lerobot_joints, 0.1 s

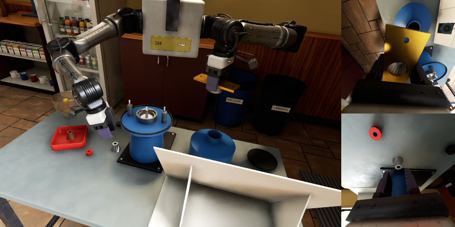R joints 70 38 -80 82 87 -76 -54, 590 -200 87, -2 26 -97, -100 -8 0, 33. L joints 95 41 -87 105 95 -95 -61, 510 179 275, 0 0 -100, 82 -58 0, 58. Torso joints 251. Camera 1156 25 552, -84 0 -54, -4 100 6
{"right_j1.pos": 70.3, "right_j2.pos": 38.3, "right_j3.pos": -80.2, "right_j4.pos": 81.9, "right_j5.pos": 87.4, "right_j6.pos": -76.2, "right_j7.pos": -53.6, "right_grip.pos": 35, "left_j1.pos": 94.6, "left_j2.pos": 41.1, "left_j3.pos": -86.5, "left_j4.pos": 105.1, "left_j5.pos": 94.9, "left_j6.pos": -95.4, "left_j7.pos": -61.0, "left_grip.pos": 61, "t1.pos": 251.1}

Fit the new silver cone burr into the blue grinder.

{"right_j1.pos": 70.0, "right_j2.pos": 38.0, "right_j3.pos": -80.3, "right_j4.pos": 81.6, "right_j5.pos": 87.1, "right_j6.pos": -75.9, "right_j7.pos": -53.6, "right_grip.pos": 35, "left_j1.pos": 94.7, "left_j2.pos": 41.1, "left_j3.pos": -86.4, "left_j4.pos": 105.0, "left_j5.pos": 94.9, "left_j6.pos": -95.5, "left_j7.pos": -61.0, "left_grip.pos": 50, "t1.pos": 251.1}
